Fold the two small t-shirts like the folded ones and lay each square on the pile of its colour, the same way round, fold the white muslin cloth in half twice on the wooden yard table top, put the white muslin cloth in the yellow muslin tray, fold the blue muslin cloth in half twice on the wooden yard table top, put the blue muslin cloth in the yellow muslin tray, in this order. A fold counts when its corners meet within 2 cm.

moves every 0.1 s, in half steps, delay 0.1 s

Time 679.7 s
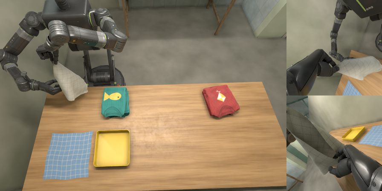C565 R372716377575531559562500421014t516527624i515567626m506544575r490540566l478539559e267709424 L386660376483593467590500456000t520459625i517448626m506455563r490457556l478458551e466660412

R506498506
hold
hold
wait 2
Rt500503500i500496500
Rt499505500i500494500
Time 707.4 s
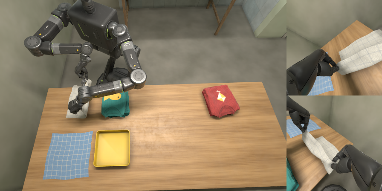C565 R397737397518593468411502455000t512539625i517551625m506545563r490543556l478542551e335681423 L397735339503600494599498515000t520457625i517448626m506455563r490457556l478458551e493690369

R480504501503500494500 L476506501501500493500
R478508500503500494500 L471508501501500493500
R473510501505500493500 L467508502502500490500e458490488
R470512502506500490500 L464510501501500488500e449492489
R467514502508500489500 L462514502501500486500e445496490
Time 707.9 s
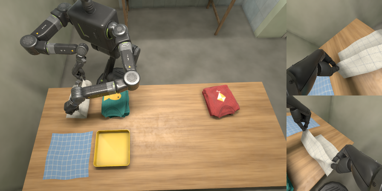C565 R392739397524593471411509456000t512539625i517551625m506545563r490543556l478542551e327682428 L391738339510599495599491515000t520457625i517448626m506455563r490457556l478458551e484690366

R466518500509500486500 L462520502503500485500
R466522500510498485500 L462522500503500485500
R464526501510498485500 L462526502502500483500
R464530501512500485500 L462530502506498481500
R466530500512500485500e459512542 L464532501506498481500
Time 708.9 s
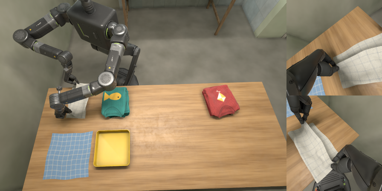C565 R375753397548587489418540459000t512539625i517551625m506545563r490543556l478542551e304690448 L373752339538592505591461514000t520457625i517448626m506455563r490457556l478458551e449692366

R482516500 L479520500501500493500
R485514501 L482516500500500496500
R488512502500500500500 L485514501500500496500
R489510501 L488512502500500496500
R489508501 L489510501
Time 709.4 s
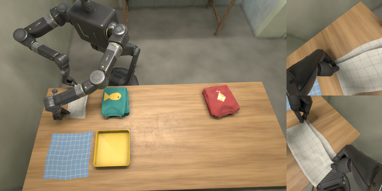C565 R370758397551586491419544460000t512539625i517551625m506545563r490543556l478542551e301692453 L368758339545589507588455513000t520457625i517448626m506455563r490457556l478458551e437694371

R491508500 L492508502499500498500
L496504502
hold
hold
hold
hold
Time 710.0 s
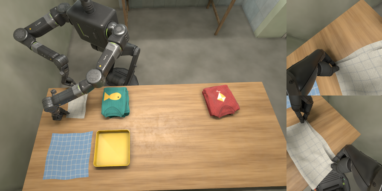C565 R369760397551586491419544460000t512539625i517551625m506545563r490543556l478542551e300693454 L366760339546588507587453513000t520457625i517448626m506455563r490457556l478458551e432695373

hold
R503498501 L504496500
hold
hold
L501498502
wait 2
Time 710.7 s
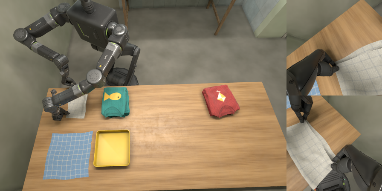C565 R369760397551586491419544460000t512539625i517551625m506545563r490543556l478542551e301693454 L366760338546588506587453513000t520457625i517448626m506455563r490457556l478458551e433695372

R498498501 L501498502
R496498500 L500500500
R491500500 L498502501
R487502500 L496502502
R485504501 L495502503
R485502501 L494502501
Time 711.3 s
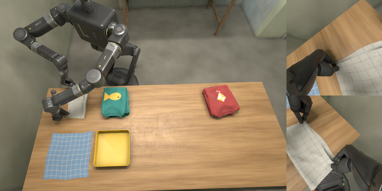C565 R367760397551586491419544460000t512539625i517551625m506545563r490543556l478542551e300693456 L365760338546588507587453513000t520457625i517448626m506455563r490457556l478458551e432695373

R489502501 L496500502
R493500499 L498498501
L501498502
R501498502
hold
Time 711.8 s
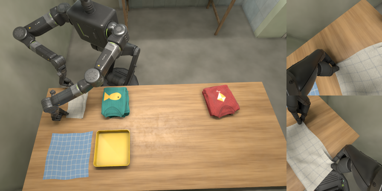C565 R364761396551586491419544460000t512539625i517551625m506545563r490543556l478542551e298693458 L364761338546588507587453513000t520457625i517448626m506455563r490457556l478458551e430695374

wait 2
Rt505521492i504481492l500500501 Lt498481492i504520491m500500501l500501501
R503496501t504514495i502489495m500499504r500499502l501498502 L503496501t496489495i502513495m500501504r500502504l500500502
R504496503t504501499i500502499m500500507r500498506l500499504e501492497 L505496502t495502499i500498499m500502508r500504505l501503505
R506494503t503501500i499503500m500499510r500498509l500498505 L508494503t495503500i500498500m500500506r500502508l501502507
R506494503t504495500i499508500l500499504 L508494503t494509500i499492500m500500506r500501506
R506494503t503497500i499506500l500500502 L508494503t496505500i499496500m500500505r500500504l500500504
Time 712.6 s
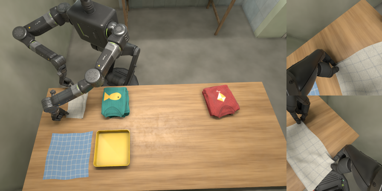C565 R364761397551586491419544460000t513539624i516553625m506544570r490541562l478540555e299692457 L364761339546588506587453513000t517460624i516446626m506457570r490460561l478461556e431695374

R506494503t501492500i499509500l501500502 L505492502t499508500i499492500m500500503r500500502
R506494503t500497500i500502500 L505494502t501502500i500498500m500500502
R505494504t499493500i499506500 L505494502t501506500i499494500
Rl500500502 L505496502
hold
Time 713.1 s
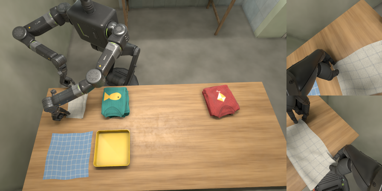C565 R365760398551586491419544460006t515532624i516561625m506544574r490541566l479539558e299692457 L366760339546588506587453513005t515468624i516439626m506457575r490460566l478461559e432695373

R503498501 Li500498500
hold
hold
R497496504t500499500i500501500 L498496501t500501500i500498500
R493494504t500498500i500502500 L494494501t500502500i500497500
R488492504 L489490501
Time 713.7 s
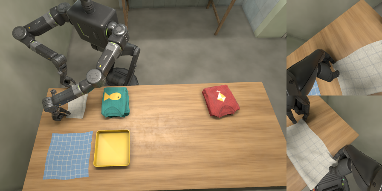C565 R365759398551586491419544460012t515528624i515565625m507544574r490541566l478539560e299692457 L366760338546588507587453513011t515471624i515435625m506457575r490460566l478461560e432695373

R487490505t500498500i500503500 L487490500t500503500
R487486505 L487486500i499498500
R487484505t500498500 L487482500
R485480506 L486478499i500499500
R487476505i500501500 L486476499t500501500i500499500
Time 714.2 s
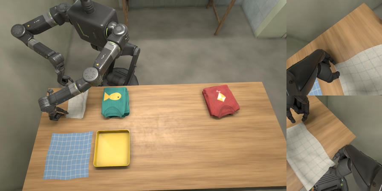C565 R361757399551586491419544460016t515526624i515568625m507544574r490541566l478539560e296690461 L362757338546588507587453513015t515475624i515432625m506457575r490460566l478461560e427693375

R488472504 L488472499
R490472503 L494472501
R496476502 L498476501
R498478501 L498478501
R500482500 L498482501
